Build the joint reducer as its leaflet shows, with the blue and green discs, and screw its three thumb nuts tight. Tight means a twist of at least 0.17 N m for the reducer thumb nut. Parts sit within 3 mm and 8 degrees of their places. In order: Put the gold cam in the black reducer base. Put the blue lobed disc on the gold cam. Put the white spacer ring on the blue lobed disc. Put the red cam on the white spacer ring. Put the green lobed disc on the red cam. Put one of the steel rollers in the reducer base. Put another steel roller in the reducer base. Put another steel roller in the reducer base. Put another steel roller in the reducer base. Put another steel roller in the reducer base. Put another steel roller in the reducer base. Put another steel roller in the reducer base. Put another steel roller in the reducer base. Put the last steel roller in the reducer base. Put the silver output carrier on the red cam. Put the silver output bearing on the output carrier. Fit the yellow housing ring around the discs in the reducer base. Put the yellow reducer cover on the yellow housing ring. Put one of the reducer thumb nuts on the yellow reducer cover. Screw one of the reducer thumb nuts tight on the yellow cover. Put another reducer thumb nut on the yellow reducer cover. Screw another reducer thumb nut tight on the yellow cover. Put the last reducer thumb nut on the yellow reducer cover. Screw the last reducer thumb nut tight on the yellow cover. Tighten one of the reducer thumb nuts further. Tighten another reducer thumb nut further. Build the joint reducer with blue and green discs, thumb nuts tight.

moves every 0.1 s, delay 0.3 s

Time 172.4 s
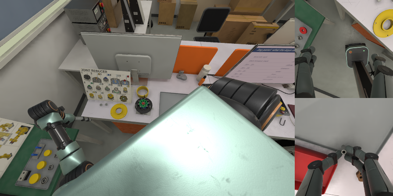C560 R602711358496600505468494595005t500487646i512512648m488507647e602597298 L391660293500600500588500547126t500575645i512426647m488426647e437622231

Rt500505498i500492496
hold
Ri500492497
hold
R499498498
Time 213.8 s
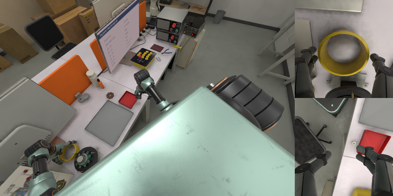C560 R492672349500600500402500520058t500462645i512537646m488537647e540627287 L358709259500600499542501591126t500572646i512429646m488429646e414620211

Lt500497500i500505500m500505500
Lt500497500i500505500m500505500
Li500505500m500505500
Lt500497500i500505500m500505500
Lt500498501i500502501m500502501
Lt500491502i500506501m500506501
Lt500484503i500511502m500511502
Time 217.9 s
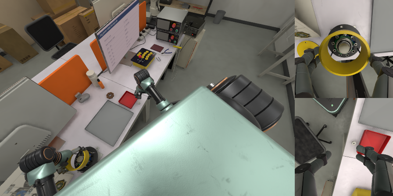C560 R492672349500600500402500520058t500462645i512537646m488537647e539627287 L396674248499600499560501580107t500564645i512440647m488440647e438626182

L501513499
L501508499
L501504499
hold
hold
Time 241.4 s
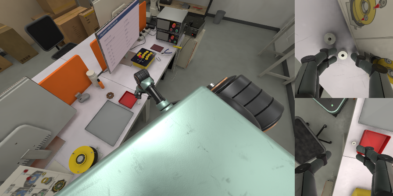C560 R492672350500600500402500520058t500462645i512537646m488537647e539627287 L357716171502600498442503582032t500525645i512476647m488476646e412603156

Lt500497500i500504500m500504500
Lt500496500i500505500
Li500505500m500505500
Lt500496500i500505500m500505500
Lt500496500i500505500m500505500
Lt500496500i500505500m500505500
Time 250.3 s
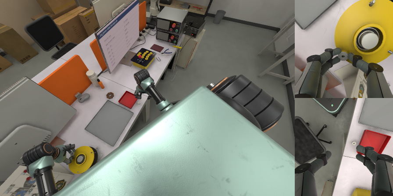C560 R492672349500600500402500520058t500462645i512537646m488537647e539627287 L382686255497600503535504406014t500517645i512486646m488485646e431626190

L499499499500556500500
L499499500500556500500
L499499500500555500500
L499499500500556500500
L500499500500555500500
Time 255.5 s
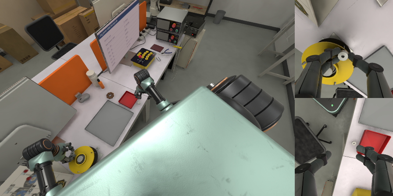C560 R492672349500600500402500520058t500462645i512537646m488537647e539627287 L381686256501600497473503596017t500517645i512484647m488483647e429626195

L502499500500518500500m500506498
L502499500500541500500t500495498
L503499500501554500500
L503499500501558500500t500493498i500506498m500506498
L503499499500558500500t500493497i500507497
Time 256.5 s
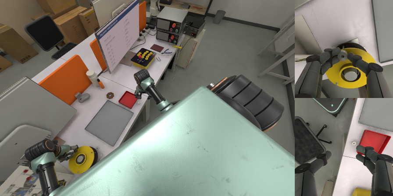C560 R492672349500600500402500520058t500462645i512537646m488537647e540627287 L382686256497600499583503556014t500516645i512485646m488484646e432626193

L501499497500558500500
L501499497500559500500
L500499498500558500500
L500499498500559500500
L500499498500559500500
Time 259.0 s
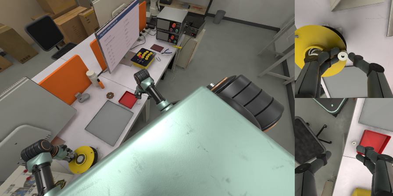C560 R492672349500600500402500520058t500462645i512537646m488537647e539627287 L381686256503600499419503558020t500519645i512482646m488481646e428626194

L501499498500444500500t500501500
L501499498499444500500m500499500
L502499498500446500500t500501500
L502499498500445500500
L502499498500444500500
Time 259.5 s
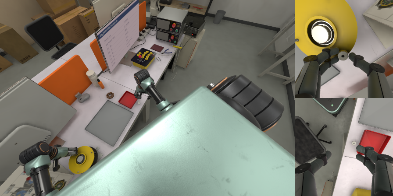C560 R492672349500600500402500520058t500462645i512537646m488537647e539627287 L381686255503600501412503452022t500520645i512481646m488481646e427625191

L502499499500445500500
L502499499500445500500
L502499500500443500500
L502499500500442500500
L502499500500441500500
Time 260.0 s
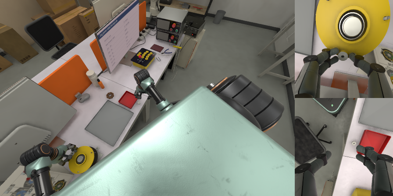C560 R492672349500600500402500520058t500462645i512537646m488537647e539627287 L382686255500600503497503400023t500521645i512480646m488480646e429625189

L502499500500442500500
L502499501500442500500
L502499501500441501500
L501499501500443500500
L501499501500442500500
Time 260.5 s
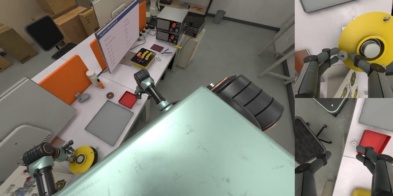C560 R492672349500600500402500520058t500462645i512537646m488537647e539627287 L382686255498600502582503443023t500521645i512480646m488480646e430626190

L500499501500443500500
L500499501500442500500
L500499501500442500500
L500499500500441500500
L500499500500443501500
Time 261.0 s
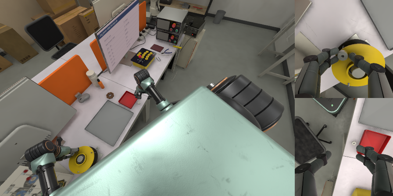C560 R492672349500600500402500520058t500462645i512537646m488537647e539627287 L382686256498600498584503554023t500521645i512480646m488480646e431626193

L499499499500442501500t500496500i500505500m500505500
L499499499500441500500
L499499499500454500500
L500499500500478500500t500501500i500501500m500501500
L501499500500494500500t500497499i500502499m500503499
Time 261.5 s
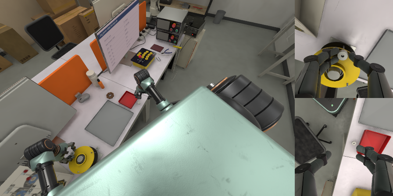C560 R492672349500600500402500520058t500462645i512537646m488537647e539627287 L381686256500600497490503599018t500518645i512483647m488482647e430626194

Lt500493498i500505498m500506498
Lt500491496i500507497m500507497
L502499500500513500500t500492497
L502499500500536500500t500492497i500507498m500508498
L503499500500552500500m500507498
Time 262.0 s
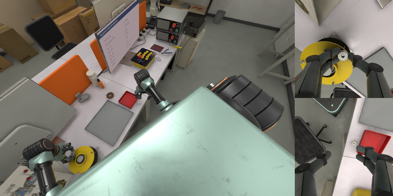C560 R492672349500600500402500520058t500462645i512537646m488537647e540627287 L381686256501600497471503596015t500517645i512485646m488484647e429626195

L503499500500558500500
L503499499500558500500
L503499499500559500500
L502499499500559500500
L502499498500558499500
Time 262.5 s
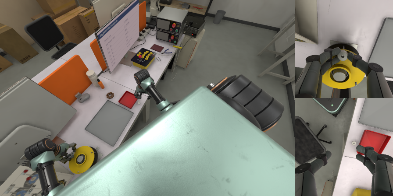C560 R492672349500600500402500520058t500462645i512537646m488537647e540627287 L382686256498600497547503588014t500516644i512485646m488484646e431626195

L502499498500558499500
L501499498500559500500
L501499498501558500500
L501499498500557500500
L500499498500558500500
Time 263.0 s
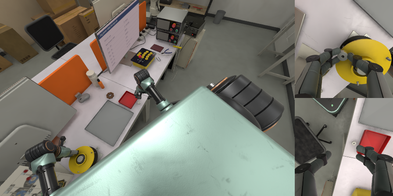C560 R492672349500600500402500520058t500462645i512537646m488537647e540627287 L382686256497600500599503487014t500516645i512485646m488484646e432626192

L500499498500558500500
L500499498500558500500
L500499499500559500500
L499499499500557500500
L499499499500556500500
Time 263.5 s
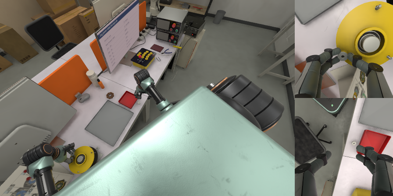C560 R492672349500600500402500520058t500462645i512537646m488537647e539627287 L382686255498600503545503411014t500516645i512485646m488484646e431626189

L499499500500556500500
L500499500500556500500
L500499500500556500500
L500499501500555500500
L500499501500555501500
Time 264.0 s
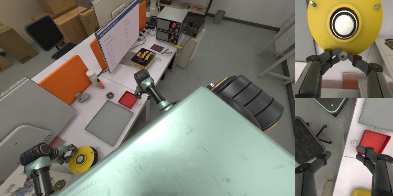C560 R492672349500600500402500520058t500462645i512537646m488537647e539627287 L381686255502600503436503423014t500516645i512485646m488484646e428625190

L500499501500555501500
L501499501500555500500t500494498i500505498m500505498
L501499501500556500500t500498500i500502500m500501500
L501499501500551500500t500501500i500499500m500499500
L501499501500533500500t500502500i500498500m500498500
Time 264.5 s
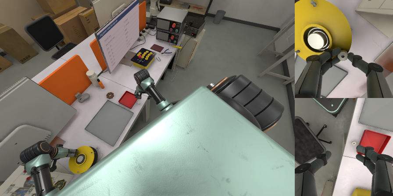C560 R492672349500600500402500520058t500462645i512537646m488537647e539627287 L381686256503600500400503506014t500516645i512485646m488484646e428625192

L501499500500511500500t500502500i500498500m500497500
Lm500498500
Li500499500
L500499499500496500500
L500499499500479500500
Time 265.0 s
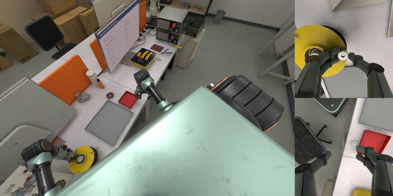C560 R492672349500600500402500520058t500462645i512537646m488537647e539627287 L381686256503600498421503561019t500519645i512483647m488482647e428626194

L500499499500460501500i500499500m500499500
L501499498500450501500
L501499498501449500500i500499500
L501500498501449500500t500501500
L501500498500449500500
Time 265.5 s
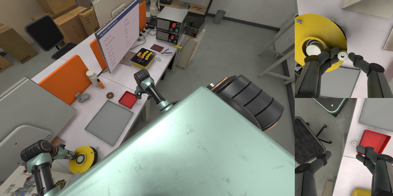C560 R492672349500600500402500520058t500462645i512537646m488537647e539627287 L381686256502600499403503525021t500519645i512481647m488481647e428625193

L501499498500449500500t500501500
L502499498500449500500t500501500
L502499499500449500500
L502499499500448500500t500496500i500505500m500504500
L502499499500449500500m500505500
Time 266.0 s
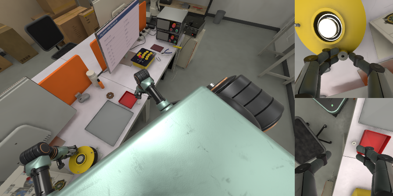C560 R492672349500600500402500520058t500462645i512537646m488537647e539627287 L381686255502600502424503435022t500520645i512481647m488480647e428625191

L502499499500452500500t500496500i500505500m500505500
L501499499500471500500t500499500i500501500m500501500
L501499499500490500500t500496498i500503498m500504498
L501499499500498500500t500493497i500505498m500507497
Lt500491496i500507497m500509496
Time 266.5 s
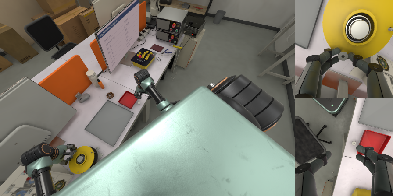C560 R492672349500600500402500520058t500462645i512537646m488537647e539627287 L382686255500600503504503400017t500518646i512484647m488482647e429625189

Lm500508497
L500499499501504500500
L500499499500521500500
L500498499500540500500
L499499500500549500500i500507498
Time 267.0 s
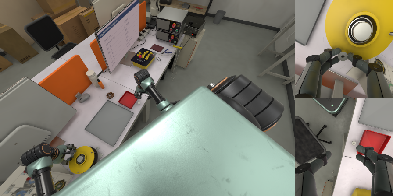C560 R492672349500600500402500520058t500462645i512537646m488537647e540627287 L382687255500600503506503400015t500516645i512485646m488484646e429625189

L499499500500551500500
L500498500500550500500
L500498501500550500500
L500499501500551500500
L500499501501551500500
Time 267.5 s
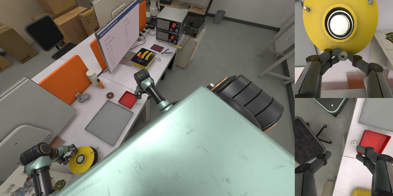C560 R492672349500600500402500520058t500462645i512537646m488537647e539627287 L381687255502600502435503424015t500516645i512485646m488484646e428625190

L500498501501551500500
L501499501500551501500t500494498i500505498m500506498
L501499501500552501500t500498499i500502499m500502499
L501498501500547500500t500501500i500499500m500499500
L501499501500529500500t500502500i500498500m500498500
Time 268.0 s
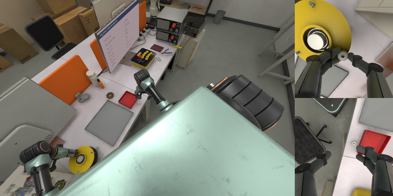C560 R492672349500600500402500520058t500462645i512537646m488537647e539627287 L381687256503600500400503508015t500516645i512485646m488484646e427625192

L501499500500510500500t500502500i500498500m500498500
hold
hold
L500493499
L500487496500498500500t500503500i500496500m500497500
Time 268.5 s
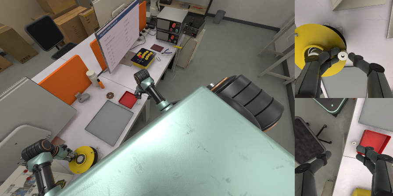C560 R492672349500600500402500520058t500462645i512537646m488537647e539627287 L381687256502600498419503559020t500519645i512482647m488481646e428626194

L498485488500491500500t500505500i500494500m500496500
L496487479500482500500m500496500
L492496468500471500500
L489504459500463500500t500502501
L488508454501460500500m500499500
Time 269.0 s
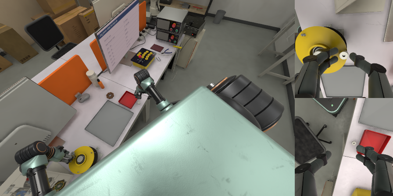C560 R492672349500600500402500520058t500462645i512537646m488537647e539627287 L380681251502600498412503547029t500523645i512477647m488478646e425624187

L489509455501460500500
L489510454500459500500
L489509455500459500500
L489509454500458500500
L489509454500459500500
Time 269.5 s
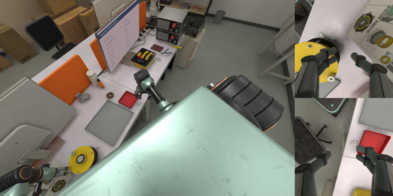C560 R492672349500600500402500520058t500462645i512537646m488537647e540627287 L374685231503600501401503484032t500525646i512476647m488476647e417614168

L489509456500460500500
L488509454500459500500
L489509455501459500500
L489509455500459500500
L489508456500460500500
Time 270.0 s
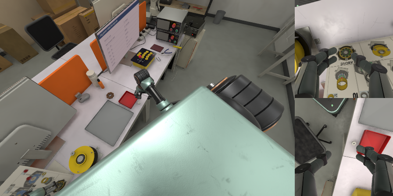C560 R492672350500600500402500520058t500462645i512537646m488537647e540627287 L368690207502600502440503420032t500525646i512476647m488476647e409595150

L489508455500459500500
L489509455500459500500
L489509456500460500500
L490509456500460501500
L490511457499461501500
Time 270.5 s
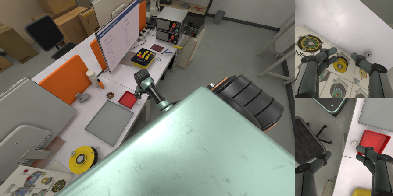C560 R492672350500600500402500520058t500462645i512537646m488537647e539627287 L360696180500600503521503402032t500525646i512476647m488476647e404581144

L492516464499468500500
L494519475500477500500
L498518487500488500500
L500514496
L502507499
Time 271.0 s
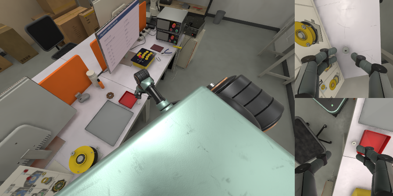C560 R492672350500600500402500520058t500462645i512537646m488537647e539627288 L355703161498600502572503431032t500525646i512476647m488476647e407584144

hold
L501499500500500501500
hold
L501500500
L501503500
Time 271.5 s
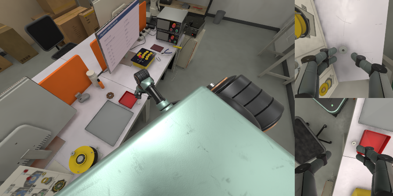C560 R492672350500600500402500520058t500462645i512537646m488537647e539627287 L354709158498600502577503436032t500525646i512476647m488476647e410592147

L502507500
L502512500
L502515501
L501513500
L501508500
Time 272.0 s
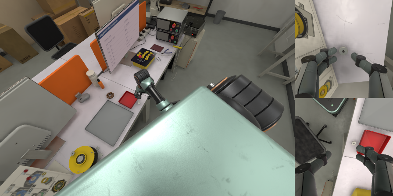C560 R492672350500600500402500520058t500462645i512537646m488537647e539627287 L354712158498600502577503436032t500525646i512476647m488476647e411596150

L501503500
hold
hold
Lt500495500i500504500m500504500
L501499500t500494500i500505500m500505500
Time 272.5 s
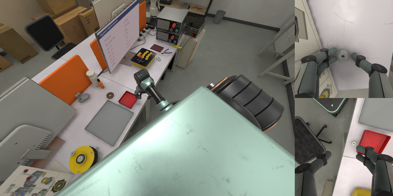C560 R492672350500600500402500520058t500462645i512537646m488537647e539627287 L355717159498600502577503436032t500525646i512476647m488476647e411601154

Lt500494500i500505500m500505500
Lt500494500i500505500m500505500
Lt500494500i500505500m500505500
Lt500494500i500505500m500505500
Lt500498500i500501500m500501500
Lt500495498i500503499m500503499
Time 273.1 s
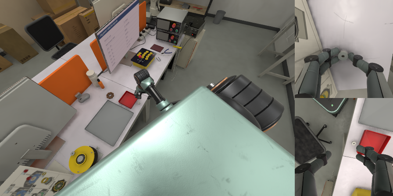C560 R492672350500600500402500520058t500462645i512537646m488537647e539627287 L354717159497600502577503436019t500518646i512482647m488482647e411601154

Lt500492496i500506497m500506497
Lt500489495i500508497m500508497
Lt500490496i500508497
Li500509497m500507498
hold
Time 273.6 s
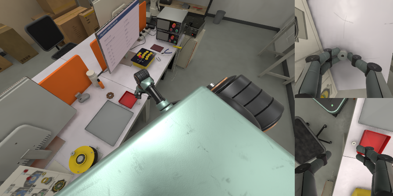C560 R492672350500600500402500520058t500462645i512537646m488537647e539627287 L354717159498600502577503436015t500515646i512483647m488484646e411601154

hold
L501493499
L501485500
L503474504
L507465510500498500500
L512465518500489500500
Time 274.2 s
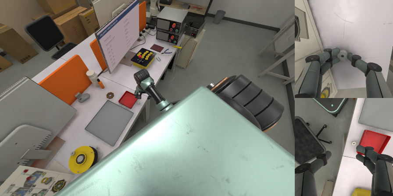C560 R492672350500600500402500520058t500462645i512537646m488537647e539627287 L354715159497600502577503436014t500515645i512484647m488485646e411600153

L516471524500480500500
L518477528500475500500
L520481533501473500500
L521485534501472500500
L522487536501471500500
